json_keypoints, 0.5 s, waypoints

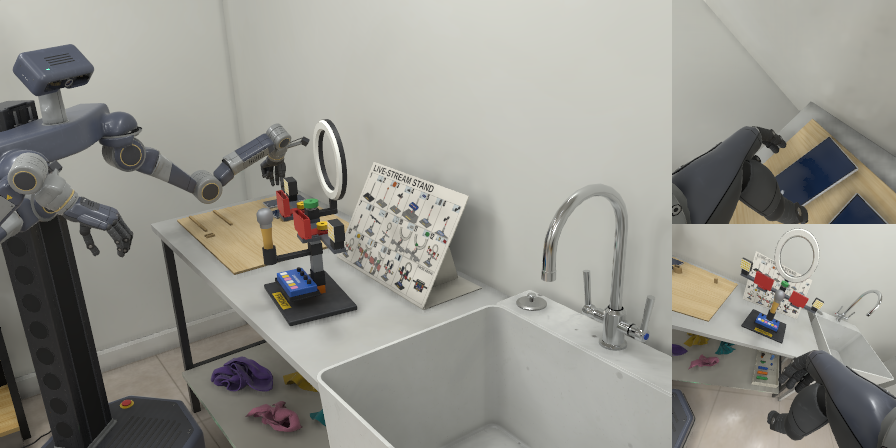R 349 -330 273, -7 16 -98, 91 42 0, 40, tips 15 19 125, 21 75 125, 4 74 125, -13 75 121, -28 77 110. L 375 697 78, 0 -1 -100, 59 -81 1, 85, tips 15 3 124, 23 -97 125, 6 -97 125, -10 -41 66, -22 -39 60. Base. Camera 1226 -1553 828, -26 90 -36, 97 25 -8
{"right": {"points": [358.1, -348.9, 390.9, 321.9, -342.8, 272.7, 376.8, -317.4, 272.7], "thumb": [15.4, 19.0, 124.7], "index": [21.4, 74.6, 125.4], "middle": [3.9, 74.3, 125.3], "ring": [-12.6, 75.4, 121.2], "little": [-27.8, 76.5, 109.5]}, "left": {"points": [375.1, 697.6, 197.6, 406.0, 654.0, 78.0, 344.0, 739.1, 77.2], "thumb": [15.4, 3.4, 124.5], "index": [23.4, -97.0, 125.1], "middle": [5.9, -96.9, 125.0], "ring": [-9.9, -40.5, 65.7], "little": [-21.7, -38.7, 59.8]}, "base": [0.0, 0.0, 0.000]}

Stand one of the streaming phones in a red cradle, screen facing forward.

{"right": {"points": [358.0, -349.5, 390.7, 321.8, -343.2, 272.5, 376.7, -317.8, 272.5], "thumb": [15.5, 19.1, 124.7], "index": [21.4, 74.5, 126.0], "ring": [-12.6, 76.2, 121.2], "little": [-27.8, 76.6, 109.5]}, "left": {"points": [383.4, 707.6, 140.1, 415.5, 666.3, 20.1, 350.9, 748.8, 20.1], "thumb": [15.4, 3.3, 124.5], "index": [23.4, -97.1, 125.1], "middle": [5.9, -97.0, 125.0], "ring": [-9.9, -40.5, 65.9], "little": [-21.5, -38.7, 59.9]}}
